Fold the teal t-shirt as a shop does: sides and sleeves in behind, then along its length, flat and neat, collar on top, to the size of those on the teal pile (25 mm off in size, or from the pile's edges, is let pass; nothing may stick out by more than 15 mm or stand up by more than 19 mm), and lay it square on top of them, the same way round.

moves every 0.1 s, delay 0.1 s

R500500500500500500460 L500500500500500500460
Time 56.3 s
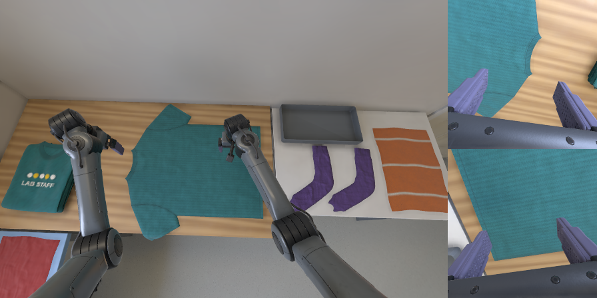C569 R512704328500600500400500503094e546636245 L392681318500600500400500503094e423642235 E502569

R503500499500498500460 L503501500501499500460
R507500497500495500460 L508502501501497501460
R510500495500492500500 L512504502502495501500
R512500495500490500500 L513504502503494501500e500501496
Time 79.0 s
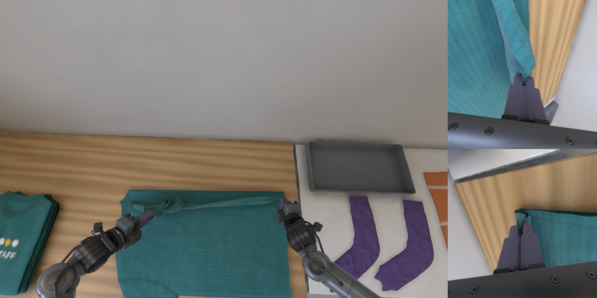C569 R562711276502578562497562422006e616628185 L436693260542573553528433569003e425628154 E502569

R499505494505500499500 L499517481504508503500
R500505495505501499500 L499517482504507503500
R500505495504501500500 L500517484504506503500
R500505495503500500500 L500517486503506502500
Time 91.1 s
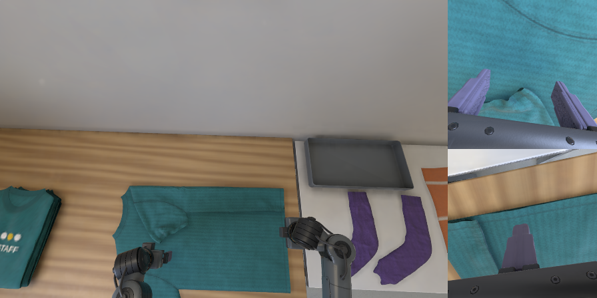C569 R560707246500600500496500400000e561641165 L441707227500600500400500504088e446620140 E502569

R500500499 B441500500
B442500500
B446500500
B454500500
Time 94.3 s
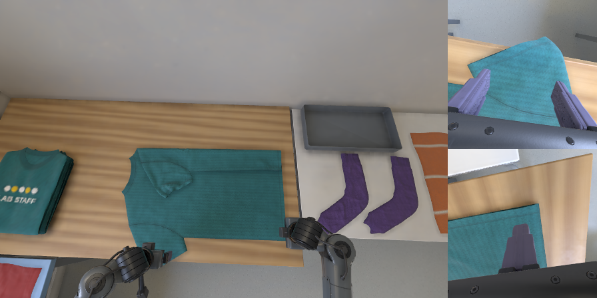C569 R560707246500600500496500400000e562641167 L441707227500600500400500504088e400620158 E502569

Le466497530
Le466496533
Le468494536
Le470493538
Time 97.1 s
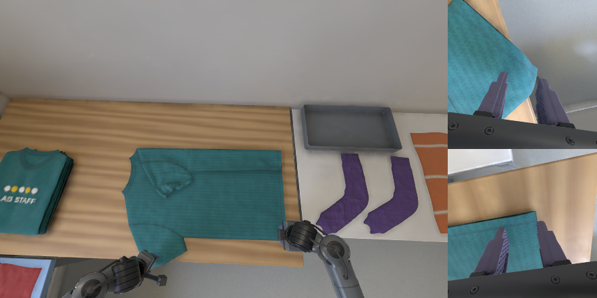C569 R560716244500600500496500400041e586637167 L434715218500600500454499411041e380610168 E502569

R500503500 L498503497501488500500
R500503500 L498503497501489500500
R500502499 L498502497500490500500
R500501499 L498501498500492500500e502499497
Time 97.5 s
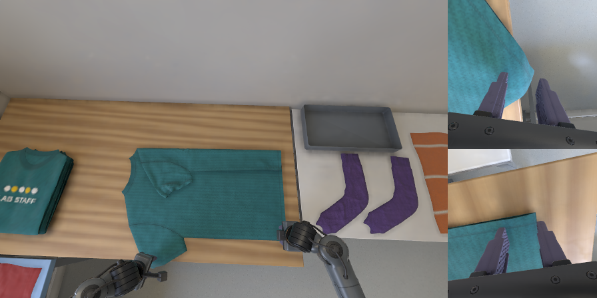C569 R560717243500600500496500400041e588637167 L433716217500600500472500404041e383610164 E502569

R500501499 L499501499
hold
hold
L500501500499500500500
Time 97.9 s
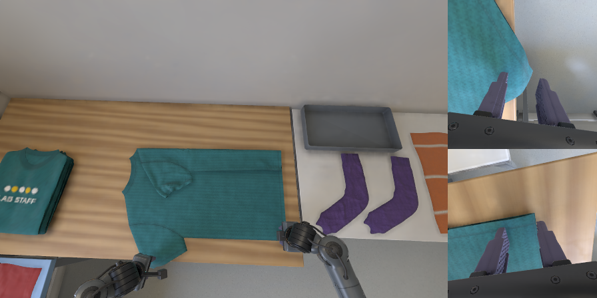C569 R560718243500600500496500400041e589636167 L433717217500600500479500402041e383610163 E502569

R500501501 L500505500497500500500
R500502501 L499509500495500500500
R501503501 L500510500
R500503501 L500509500
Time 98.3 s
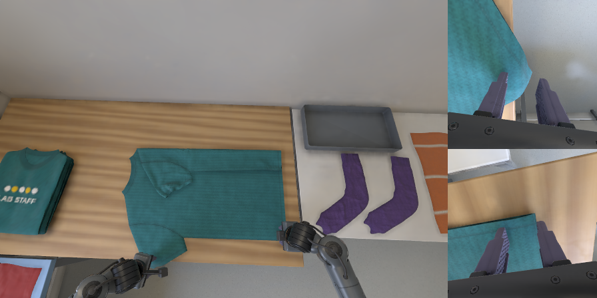C569 R561718243500600500496500400041e590636168 L433719217500600495479496402041e387614163 E502569

R499504500 L499506500
R500504501 L499503500
R501504502 L500502500
R500504501
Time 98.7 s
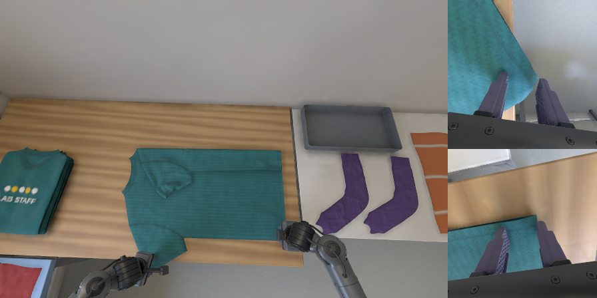C569 R561720244500600500496500400041e591636169 L433721217500600495479496402041e387614163 E502569

R500504501 L500502501
R500503501 L500502503
R500502501 L500502507
R500502501 L500502508
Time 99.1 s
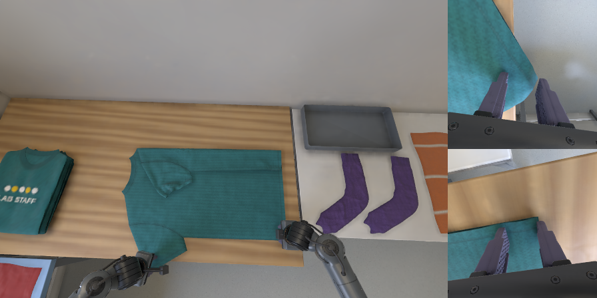C569 R560722244500600500496500400041e593636170 L433721217500600496479496402041e388615164 E502569

R500502501 L500502509
L500502510
L501502510
L501502509
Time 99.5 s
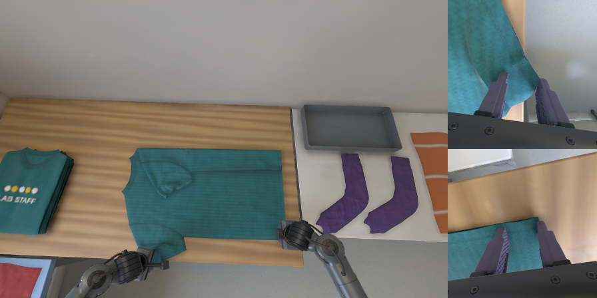C569 R560722244500600500496500400041e593636170 L433721221500600496479496402041e390618165 E502569

L500502510
L499502510e506509506
L500502509e505509506
L500502509e506509505
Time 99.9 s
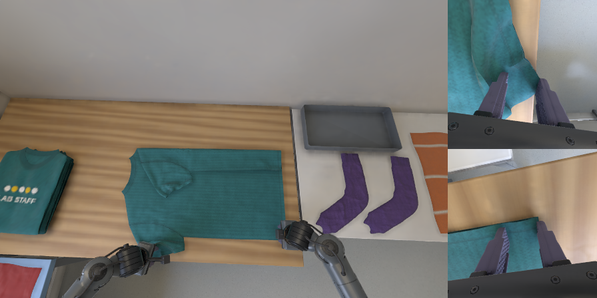C569 R560722244500600501496501400041e593636170 L433721225500600496479496402041e392620166 E502569

L500502507499500500500e506508504
L500502506
L500503505502500500500
L500503503505500500500
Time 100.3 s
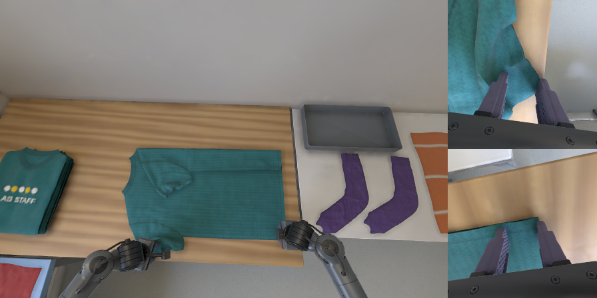C569 R560721244500600501496501400041e593636170 L433721228500600496479496402041e393622167 E502569

R500502500
hold
L500502501
hold
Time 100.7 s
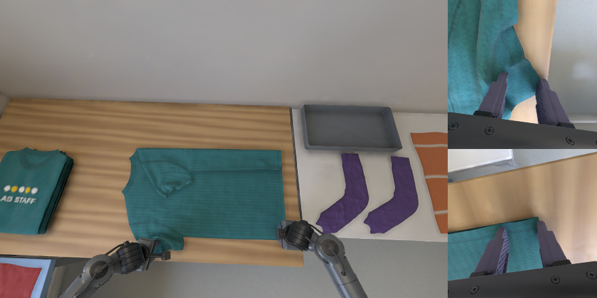C569 R561721244500600501496501400041e593636170 L433721229500600500479500402041e390621167 E502569

R500502501499500500490 L500502501500500500490
R500502503 L500502504
R500502505 L501502506
R501502504 L501502505
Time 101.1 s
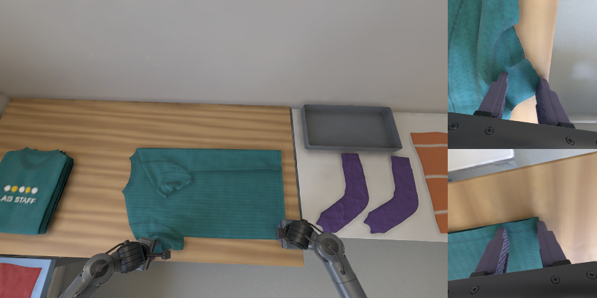C569 R560721246500600500496500400031e592637171 L433721230501600500479500402032e391621168 E502569

R500502501500500500497 L500502501500500501497
hold
hold
hold
